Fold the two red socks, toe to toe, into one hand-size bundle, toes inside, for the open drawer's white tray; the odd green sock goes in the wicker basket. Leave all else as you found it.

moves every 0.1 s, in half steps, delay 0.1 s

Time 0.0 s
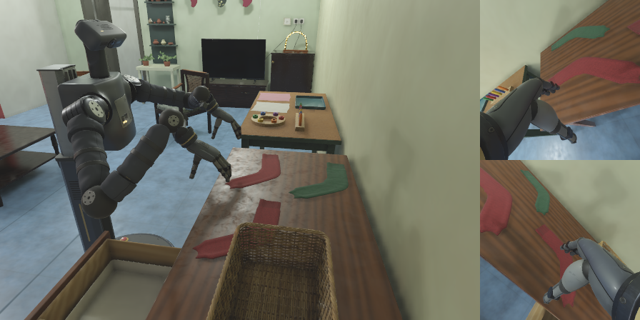C526 R477620467500600500600500501096t515488623i521606624m504606625r487607622l472604602e401621429 L485627575500600500400500499096t515512623i521394624m504394625r487393622l472396602e435604648

hold
R500496500 L500496500
R500484500e500484500 L500484500e500484500
R500468500e500466500 L500466500e500466500
R500454500e500456500 L500452500e500456500
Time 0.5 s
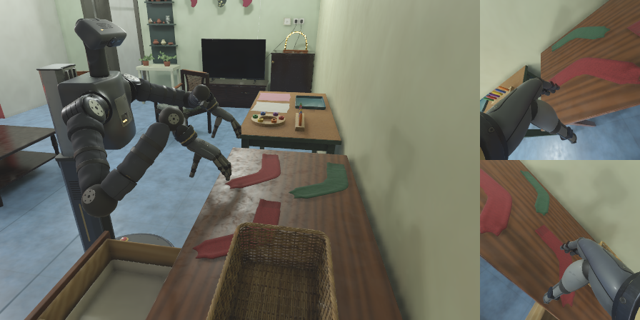C526 R477616467500600500600500501096t515488623i521606624m504606625r487607622l472604602e401617429 L486623575500600500400500499096t515512623i521394624m504394625r487393622l472396602e435600648

R497444500e506452499 L497446500e501452498
R499450502e504454501 L500450500e501454498
R500456500e500456500 L500456500e500456500
R500458500e500456500 L500458500e500456500
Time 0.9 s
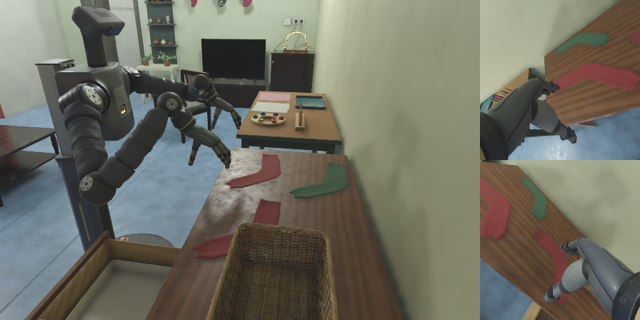C526 R477606467500600500600500501096t515488623i521606624m504606625r487607622l472604602e402608429 L485613575500600500400500499096t515512623i521394624m504394625r487393622l472396602e435591647

R500456500e500456500 L499458502e500456500
R500456500e500456500 L499456502e500456500
R500456500e500458500 L500456500e500458500
R500464500e496462499 L500464500e499462502
